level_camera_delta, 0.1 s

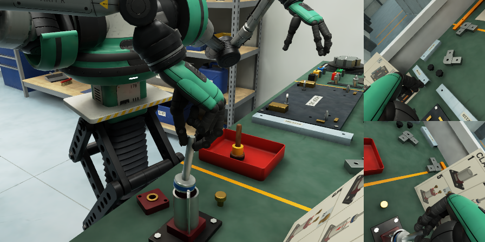R 12 232 455, -17 99 1, 98 17 -5, 5, tips 15 35 124, 24 53 126, 6 56 125, -10 42 56, -22 42 51. L 363 177 934, 1 100 0, -66 1 75, 96, tips 15 12 123, 21 -106 124, 4 -106 125, -12 -107 122, -28 -104 102. Base. Camera 435, -1 40 92, 100 2 0

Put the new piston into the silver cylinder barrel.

R500505500500500500495t501511496i498494498m500495498r500499500l501499501 L500500500 B500500500
